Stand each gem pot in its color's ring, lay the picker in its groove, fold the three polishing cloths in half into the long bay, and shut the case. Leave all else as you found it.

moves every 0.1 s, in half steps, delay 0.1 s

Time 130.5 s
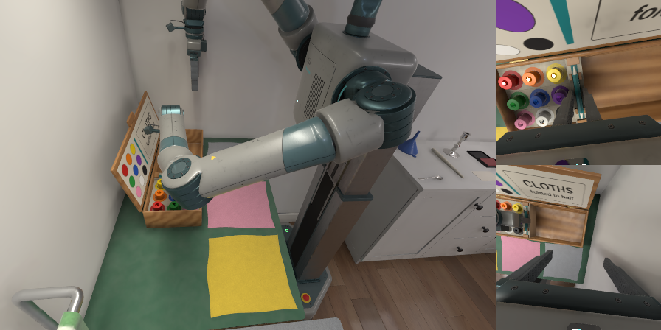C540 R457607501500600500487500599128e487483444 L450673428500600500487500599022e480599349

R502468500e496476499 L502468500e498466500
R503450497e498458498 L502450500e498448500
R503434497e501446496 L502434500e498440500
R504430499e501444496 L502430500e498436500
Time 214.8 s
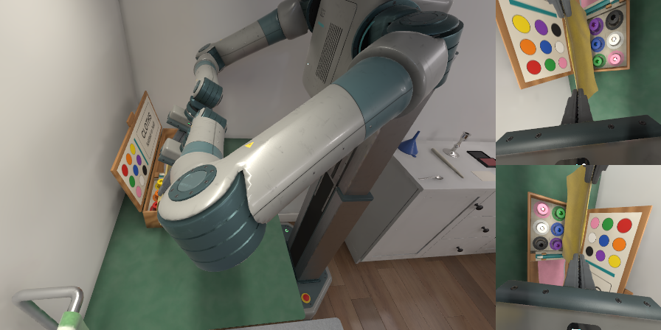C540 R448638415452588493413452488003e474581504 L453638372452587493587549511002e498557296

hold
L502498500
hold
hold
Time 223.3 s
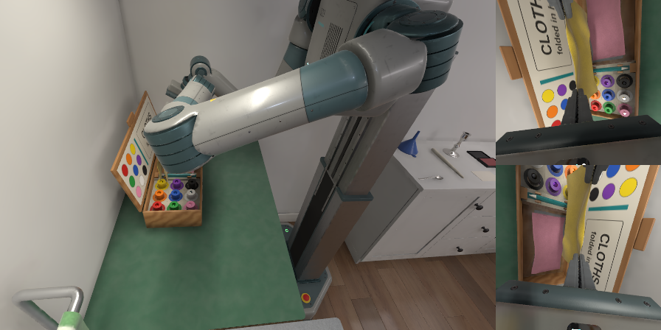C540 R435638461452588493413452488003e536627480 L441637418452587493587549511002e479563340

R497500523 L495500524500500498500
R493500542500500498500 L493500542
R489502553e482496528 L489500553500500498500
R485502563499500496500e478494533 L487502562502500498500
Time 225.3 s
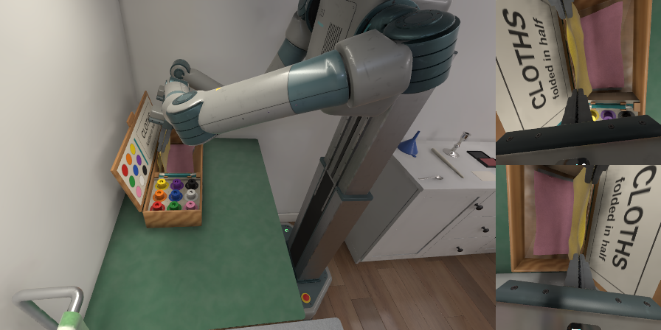C540 R425656487472596496405472487003e524623494 L431656444472596495595529512002e480570370

L503500497
hold
hold
hold
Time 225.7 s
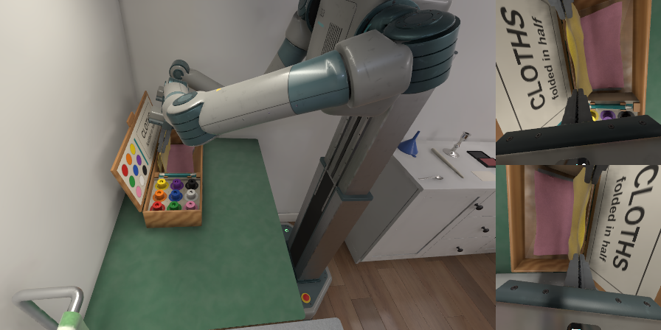C540 R425657487473596496405473487003e523622494 L431657444473596496595528512002e480571370

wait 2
R502504498 L502504498
R500510498 L500512498
R500520498 L500522498
R502526498 L500526498
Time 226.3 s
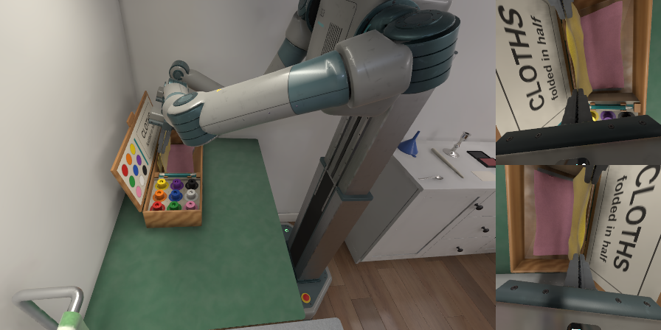C540 R425658487473596496405473487003e523622494 L431658444473596496595528512002e481571370

R510526500 L510524500
R521520502 L520520500
R531512502 L531514502
R537506502 L537510500
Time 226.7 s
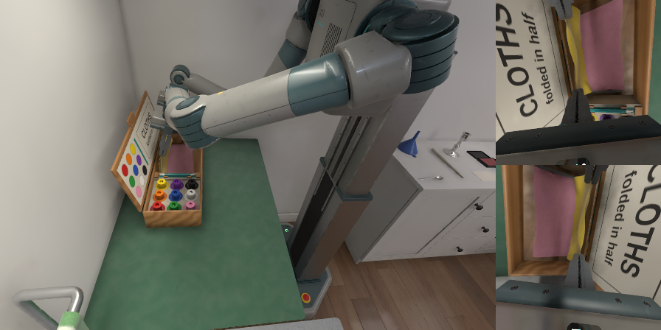C540 R426662487473596496405473487003e525623494 L432662444473596496595528512002e482573371

R539508502 L537508502
R538512504 L537510502
R535516503 L535514503
R533520503 L533518503
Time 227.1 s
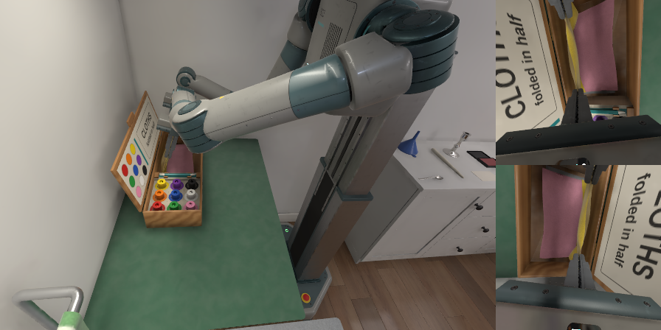C540 R432664488473596496405473487003e531625495 L437664445472596496595528512002e483576370

R531520502e530508496 L533522501
R531522502 L533522501
R531522502 L533524501
R531522502 L531522502
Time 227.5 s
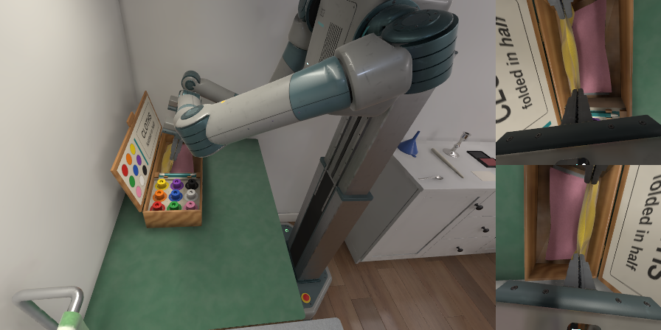C540 R436667489473596496405473487003e536626495 L442667445473596496595528512002e484578370

R531524502 L529524502e508512507
R529524502 L529524502500500498500
R529526502500500498500 L529526502
R529526502 L529526502
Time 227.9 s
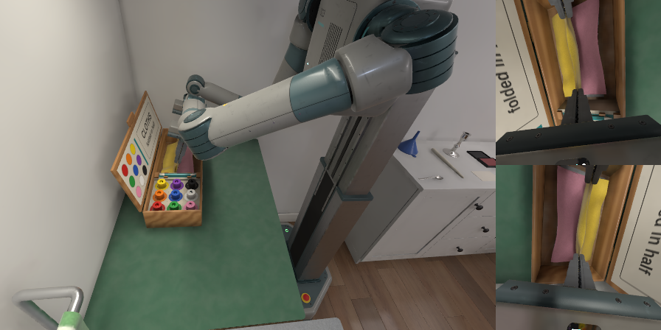C540 R441671489473596496405473487003e541627496 L446671446473596496595528512002e486580370

R527526502 L529526502
R529526502 L527526502
R529526502 L527526502502500498500
R529526502 L527526502
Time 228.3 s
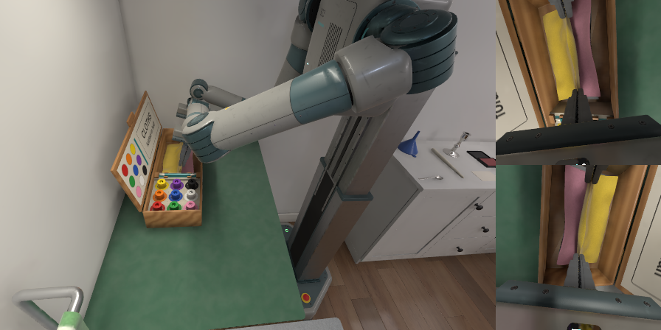C540 R445675490474596496404474487003e545628496 L450675446473596496595527512002e488583371

R527526500 L527526502
R527526500500500498500 L529526500
R527526500e521504493 L529528502
R527526502 L529526500
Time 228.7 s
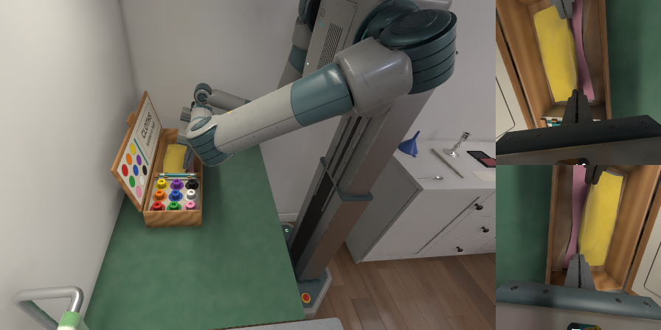C540 R449680490474597496404474487003e550628497 L454680447474597496596526513002e490586372

R525522501 L523522501
R518516500 L518516500
R512508499
hold
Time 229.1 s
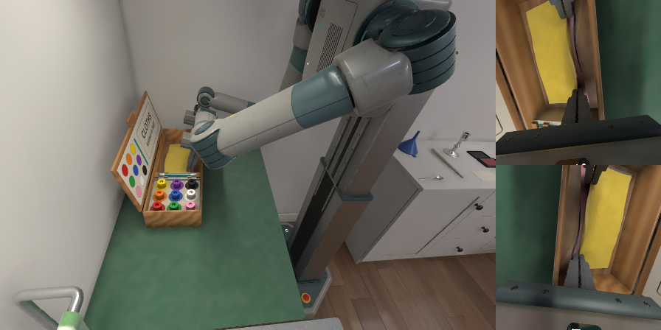C540 R452683491475597496404474487003e553629496 L457683447474597496596526513002e492588372

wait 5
L502498498
hold
hold
R502498498500500502514 L502498498500500500514
hold
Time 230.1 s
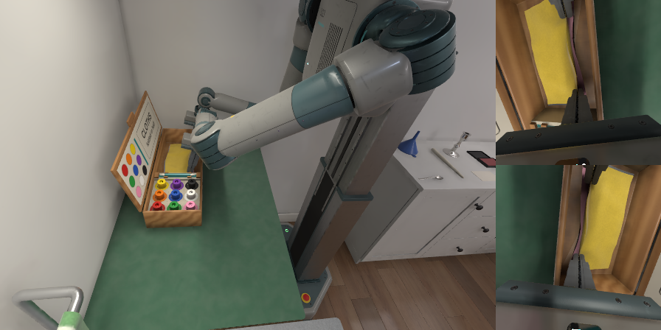C540 R452684491475597496404474487003e554629496 L458684447474597496596526513002e492589372

hold
hold
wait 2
R506480501 L506480499
R510462500 L512462499
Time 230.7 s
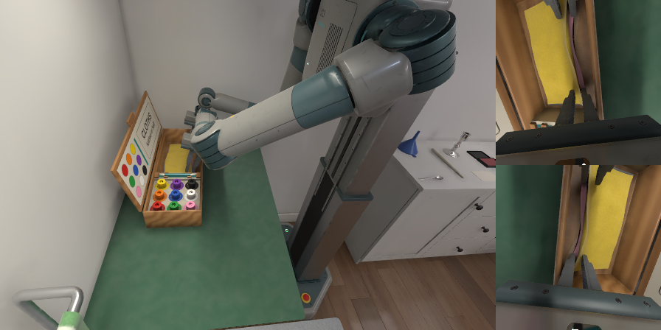C540 R452684491474596496404474487017e554629496 L458684447474597496596526512016e492589372

R516436501 L518436498
R520420500e497498507 L522420499500500502500e476468483
R524408499500500502500e499498504 L524408497499500504500
R526406497e501500504 L524404497
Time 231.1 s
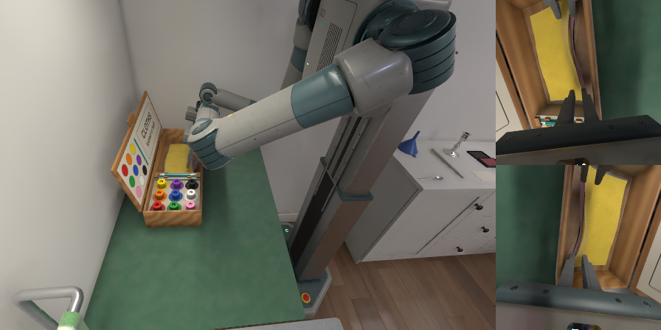C540 R454676491474596496404474487017e555629497 L460677447474597496596526512016e490587370

R532414497501500504500e509500504 L521404493499498504500
R540424498499500504500 L515404493501492504500
R555448500499500504500 L504406491505482503500
R570472501 L494406489508470500500
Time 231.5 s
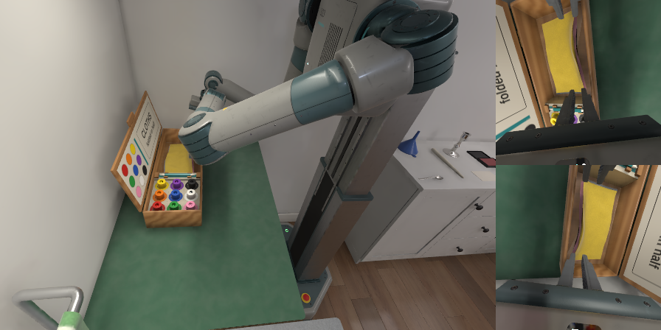C540 R458663491472596496405472487017e557629498 L463662447472596496595529513016e486581367

R580490503e578498504 L485408489510462500500
R587502504500500502500e588494502 L481408488512458497500
R589506506e594492500 L479410486512458497500
R589506506500500502500e597488502 L479414486512458497500
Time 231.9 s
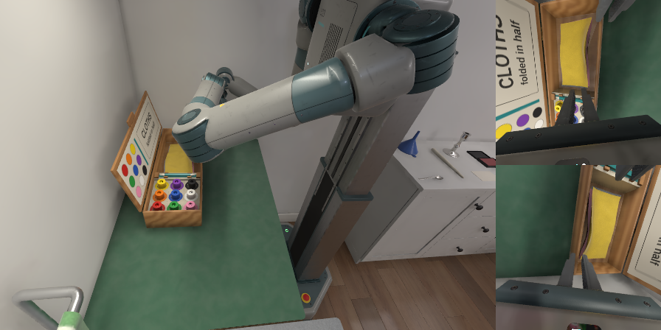C540 R469660492471595495405470487017e567628499 L461648446472596496591528531016e483577364

R577506504 L481426488510464498500
R558504504 L486442491508472498500
R535502503 L492464493
hold
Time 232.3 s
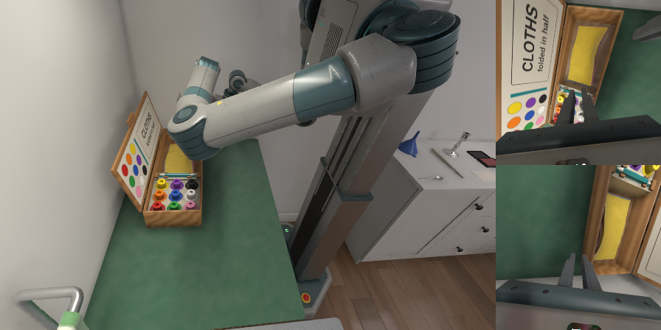C540 R481661492470595495406469487017e581626499 L458636444474597496583524550016e482574362

hold
hold
hold
L493490497502492502540
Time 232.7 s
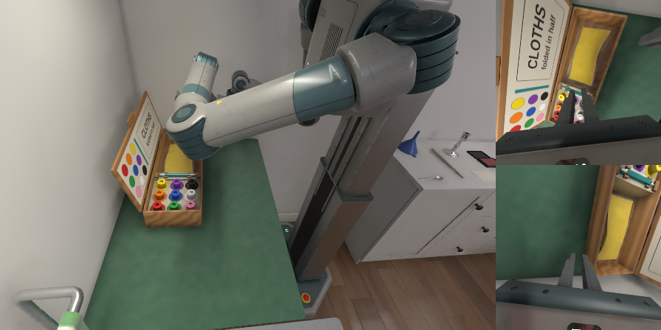C540 R483661493470595495406469487017e583626500 L457634444475597496582523553016e481574362

L485480495504482501540
L470470494506470501540
L461462492510462498534
L455456491510458498500
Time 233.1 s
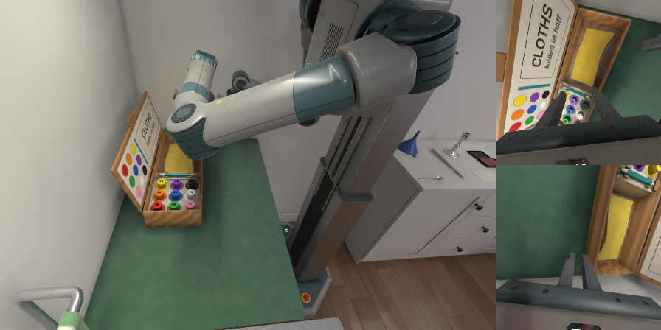C540 R483661493470595495406469487017e583626500 L455632443475597496578523559064e481573362

L453454492512454499500
R503498497 L451452492510454500500
L451452492512454499500
L451452492510454500500e490478508
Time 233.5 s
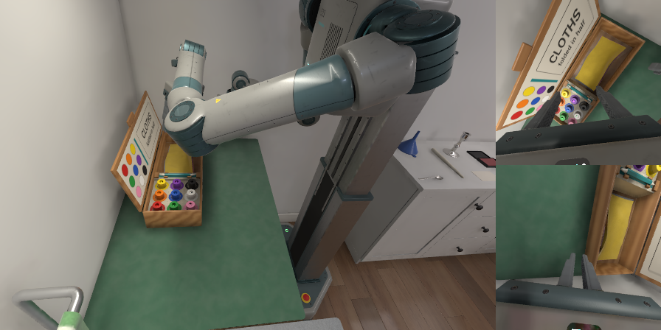C540 R483661493470595495406470487017e583626500 L448626442477597496562518576088e481572363

L451452492512454499500
L451452492512454499500
L451454492512454499500e485466507
L451456492510454500500e482458504
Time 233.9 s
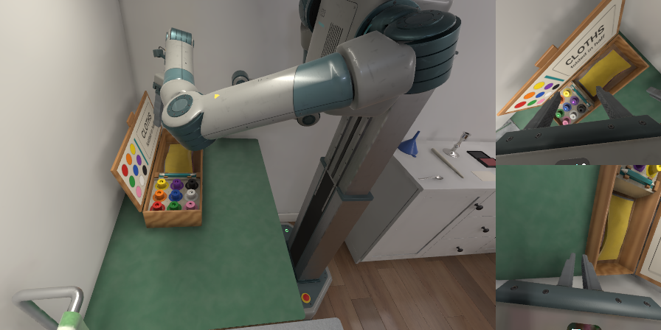C540 R483661493470595495406470487017e584626500 L440619441479598496542513590088e479569364

L449460490510454500500e481456506
L437468491510454500500
L424476490510454500500
L407488487511454502500
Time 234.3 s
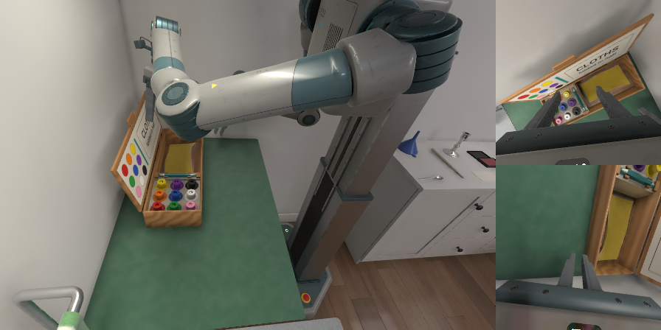C540 R483662493470595495406470487017e584626500 L432613440480598496519508598088e476563365

L401498486511456502500
L411506486509462502500
L430506488507470503500
L458504493
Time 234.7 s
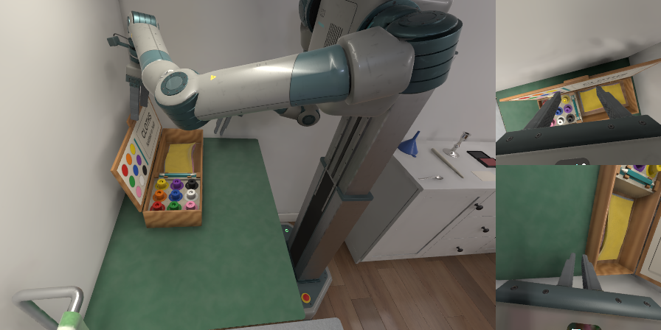C540 R483661493470595495406470487017e584626500 L417612438481598497495502600088e475560370

hold
hold
hold
hold
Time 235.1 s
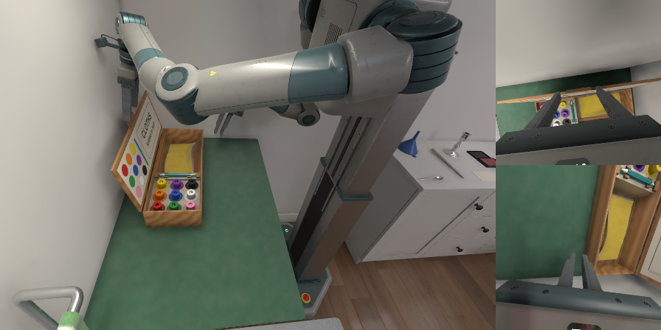C540 R483661493470595495406469487017e584626500 L412613438481598497487501599088e475558372

L500506498
L498516498
L496528499
L496536499
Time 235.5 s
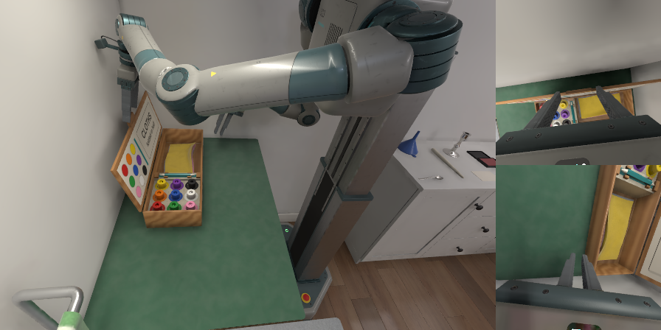C540 R483661493470595495406470487017e584626500 L411614438480598497487501599088e475559372

L496534499
L497526497
L499516496
hold
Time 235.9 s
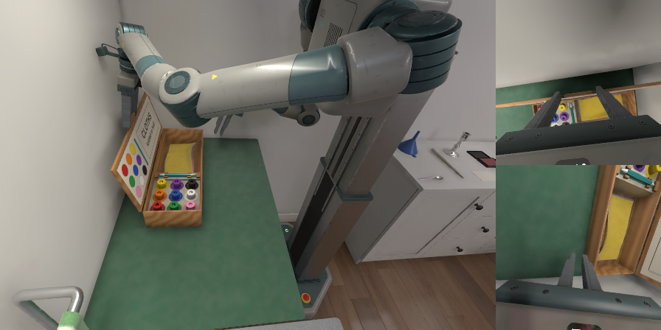C540 R483661493470595495406470487017e584626500 L410620438481598497487501599088e476561373

L502502498
hold
hold
L502496500500500500495
hold
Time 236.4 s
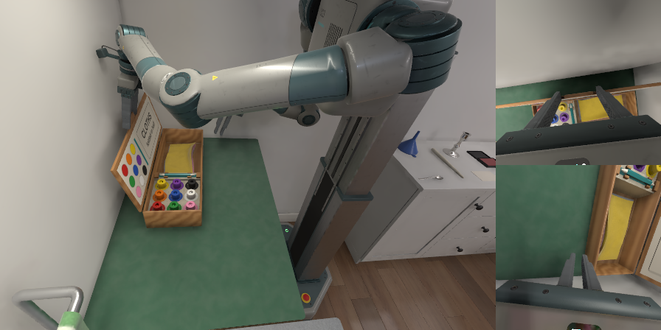C540 R483661493470595495406469487017e584626500 L410620438480598497487501599088e476561374

L503496497500500500495
L503498497
L503498497500500500495
hold
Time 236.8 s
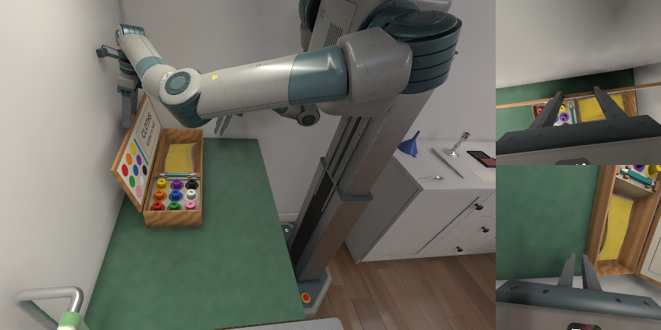C540 R483661493470595495406470487017e584626500 L410620438480598497487501599078e476561374

L502498498500500502495
hold
L502498498500500502495
L503498497500500500500
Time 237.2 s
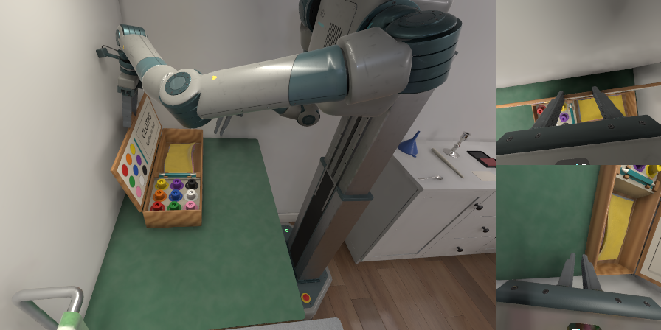C540 R483661493470595495406470487017e584626500 L410620438480598497487501599070e477561374

hold
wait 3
L512496499
L524492499498500502500
L539490502499500506500e502510479
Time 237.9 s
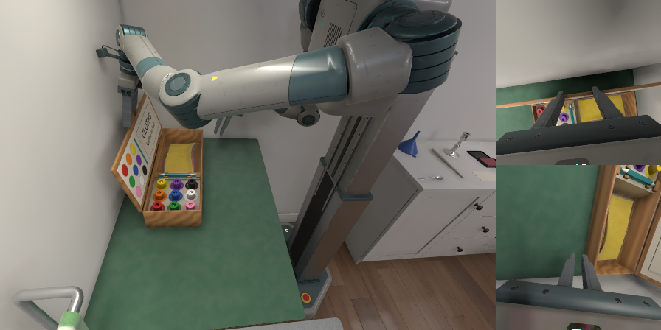C540 R483661493470595495406470487017e584626500 L410620438480598497487500599070e477562373

L550488504500500508500
L556490504500500508500
L560492504499502506500
L560494504499502506500
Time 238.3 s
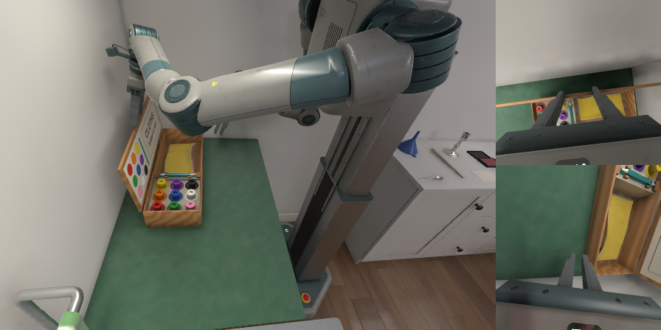C540 R483661493470595495406470487017e584626500 L416619439476597497487500599070e477564369

L562496505497500507500
L560498504497500507500
L562502505497500507500
L560504506497500507500
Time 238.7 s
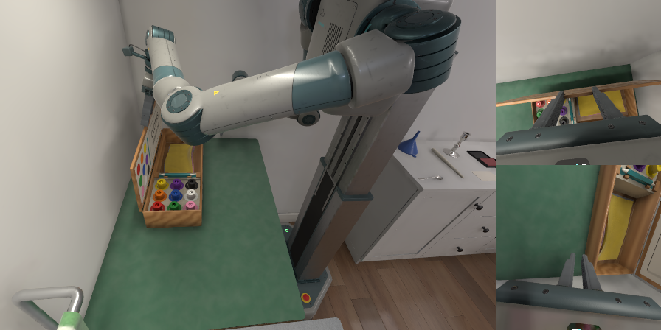C540 R483662493470595495406470487017e584626500 L425618440471596496487500599070e479568366

L560506504498502509500
L560508504498502509500e510522492
L560510504498502509500e510522492
L560514504497502507500e511522496
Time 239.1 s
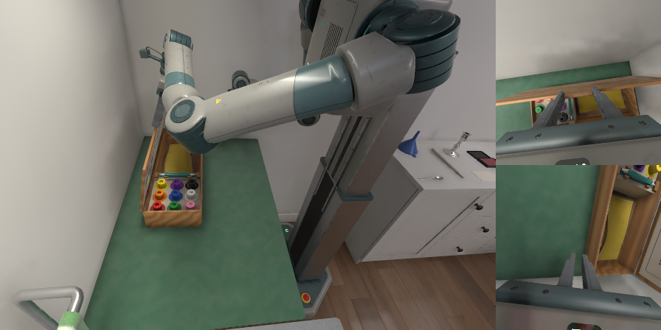C540 R483661493470595495406470487017e584626500 L433619441467594495487500599070e481572364

L558516504497500507500e512524499
L556518504500500508500e515526501
L556520502498500509500
L546518503
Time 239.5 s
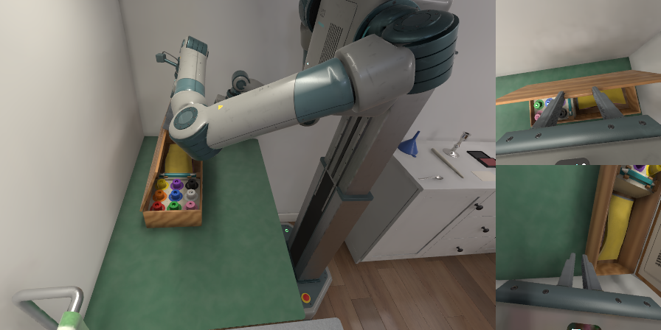C540 R483661493470595495406469487017e584626500 L442622442463593495487500599070e483576364

L535514501499500504500
L522508499
hold
hold
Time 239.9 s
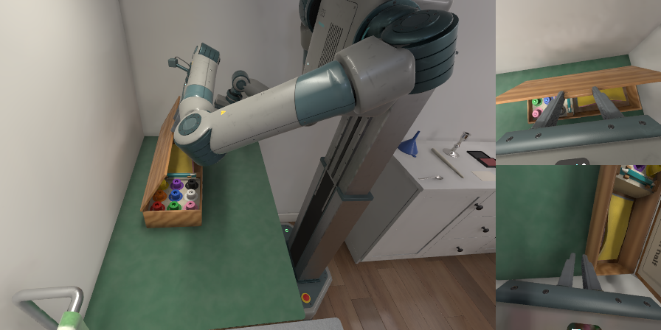C540 R483661493470595495406469487017e584626500 L448625443459591495487500599070e485580364

hold
L512502497498500502500
L518506498499500504500
L529512500497500507500
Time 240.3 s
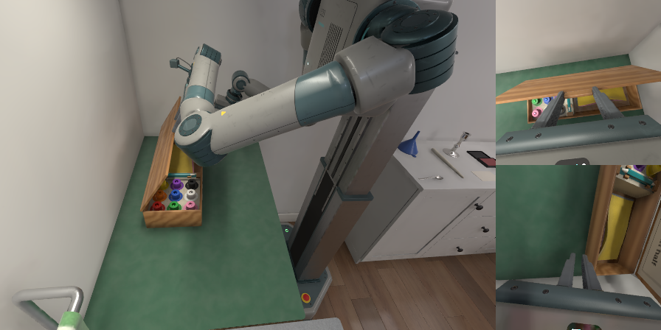C540 R483662493470595495406470487017e584626500 L449625443459591495487500599070e485580364

L535518501498500509500
L539522502498500511500
L541524501498500511500
L539526502498500511500
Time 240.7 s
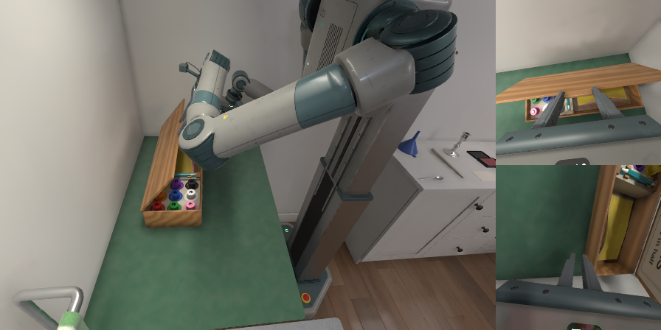C540 R483661493470595495406470487017e584626500 L453628443454589494487500599070e487583364

L537526502498500511500
L537528500498500511500
L537528500498500511500e514518507
L535530501498500511500
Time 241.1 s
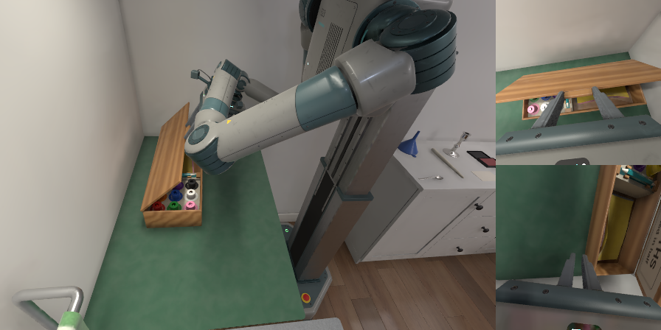C540 R483661493470595495406470487017e584626500 L459632444449586493487500599070e490587365

L535532501498500511500
L533532501498500511500
L533534501498500509500
L531534502498500509500
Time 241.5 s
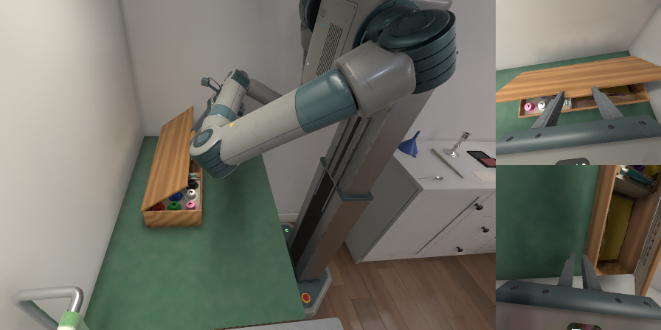C540 R483661493470595495406470487017e584626500 L463638445444583493487500599070e492590366

L531536502
L531538500499500504500
L529538500499500504500e517518504
L529540500499500504500e515518505
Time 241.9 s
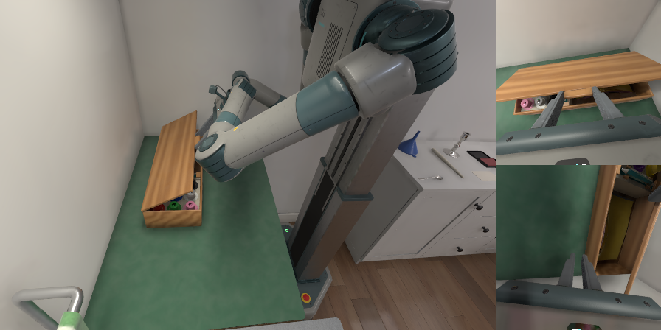C540 R483661493470595495406470487017e583626500 L467644445441580492487500599070e495594367

L527540500499500504500
L524542499
L522542499498500502500
L522542499498500502500
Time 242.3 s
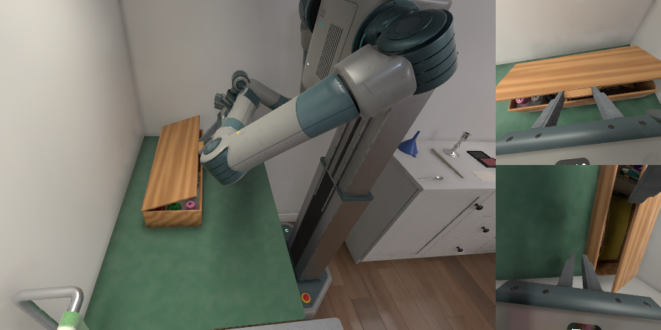C540 R483662493470595495406470487017e583626500 L471650446439579492487500599070e498597367

L520542500499500504500
L518544498
L518544498498500502500e518514506
L516544499498500502500e516512507
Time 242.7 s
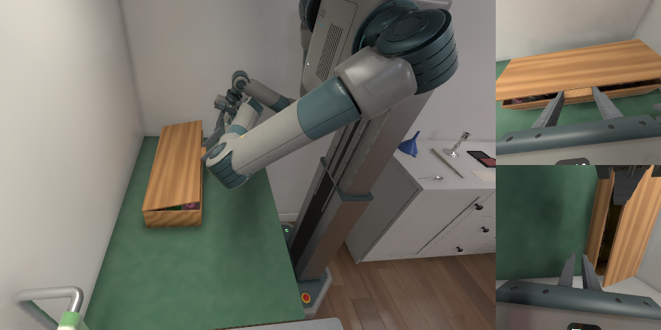C540 R483661493470595495406470487017e583626500 L473657446437577492487500599070e502600368

L514544499499500504500
L512546499
L512544497498500502500
L510538498
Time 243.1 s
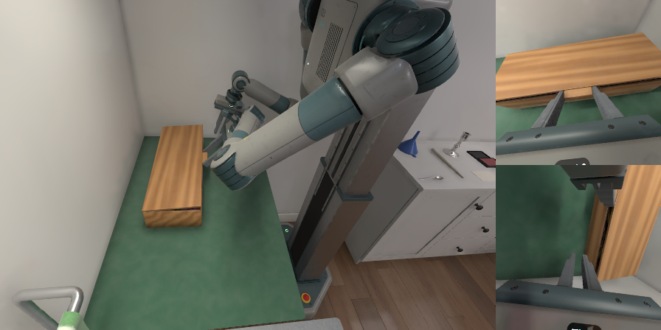C540 R483662493470595495406470487017e583626500 L474664446435575491487500599070e504602369

L508528498498500500500
L508518498500500500500
hold
hold
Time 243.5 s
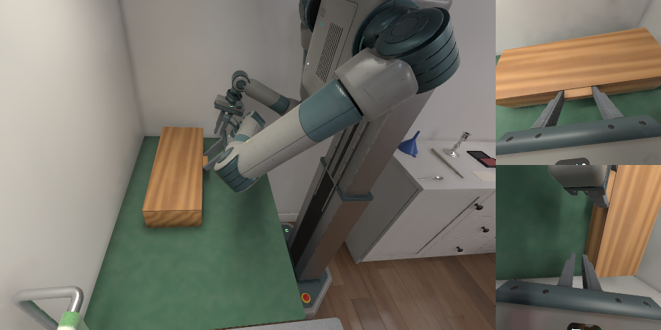C540 R483661493470595495406470487017e584626500 L475669446434575491487500599070e507604369

hold
L506502499500500498525
hold
hold
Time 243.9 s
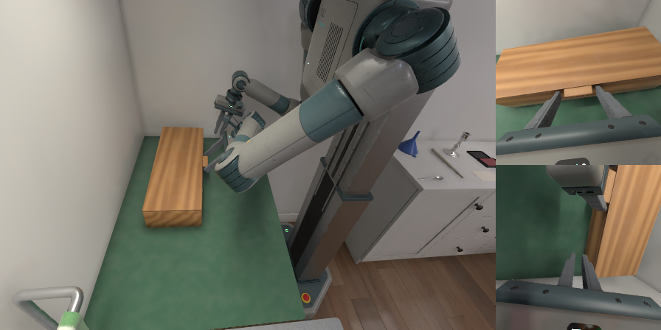C540 R483662493470595495406470487017e584626500 L475669446434575491487500599095e507605369

hold
hold
L502498498
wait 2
R508498500500500500540 L514486499500500498533
R515498501500500500540 L529470500501500494500e494494501
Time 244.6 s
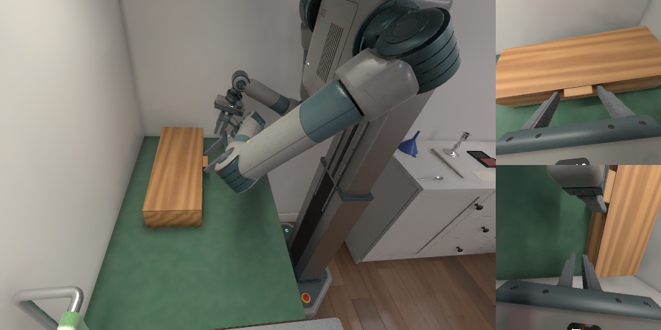C540 R483661493470595495406470487017e583626500 L475669446435575491487500599095e507605369

R523498501500500500540 L547452498502500489500e491494496
R529498502500500502540 L558440492503500483500e490492490
R531498502500500502540 L561438479503500475500
R531498502500500500539 L560438465504500469500
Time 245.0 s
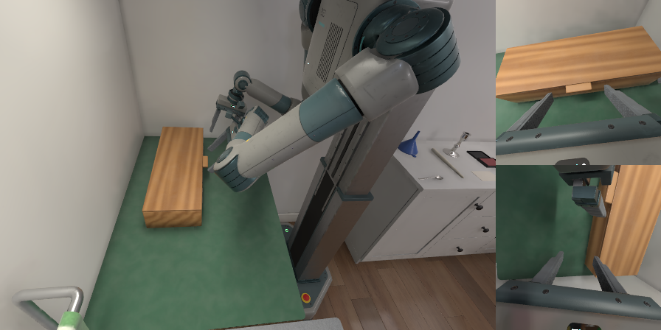C540 R485662493470595495406469487089e586625500 L480664446438578492487500599128e506604369

R529498500 L559442453504500462500
R527498500 L556446447504500460500
R522498499 L547454451503500467500
R516498501 L537464461503500475500e494496464
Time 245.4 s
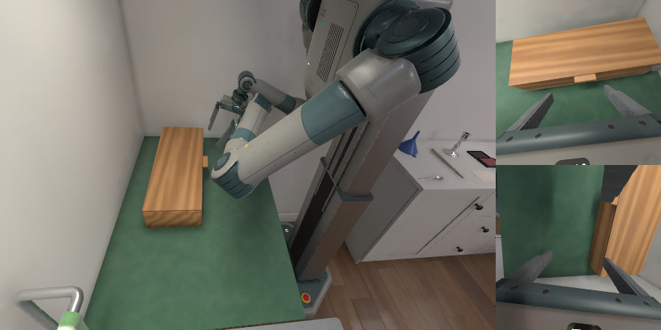C540 R490662494470595495406469488128e591624500 L489655441453588494488500599128e505603362

L524478477
L513488485500498492500
R504498499
hold
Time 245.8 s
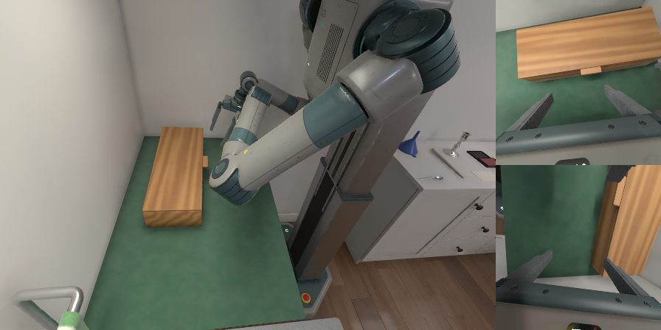C540 R492662494470595495406469488128e593623501 L494650436463593495488500599128e505603357

hold
hold
hold
L502498500
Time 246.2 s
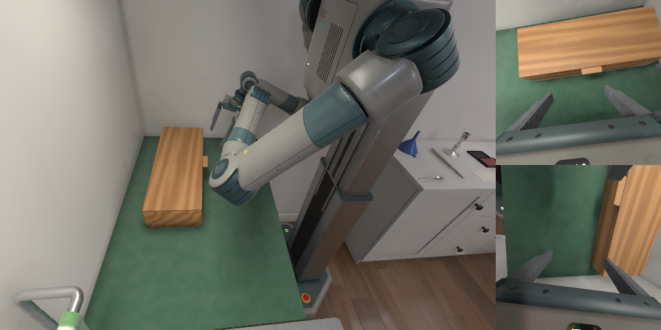C540 R492661494470595495406470488128e593623501 L494650436464593495487500599128e505603357

hold
hold
hold
hold
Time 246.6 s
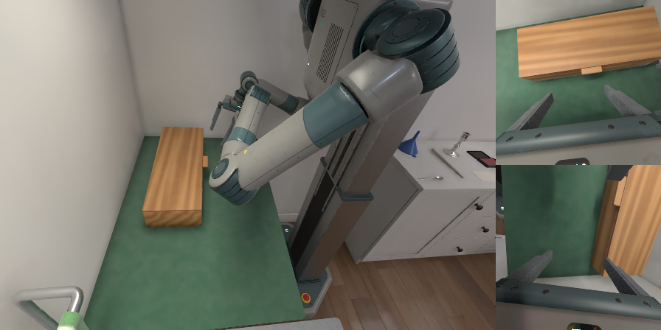C540 R492662494470595495406470487128e593623501 L494650436464593495487500599128e505603357

done
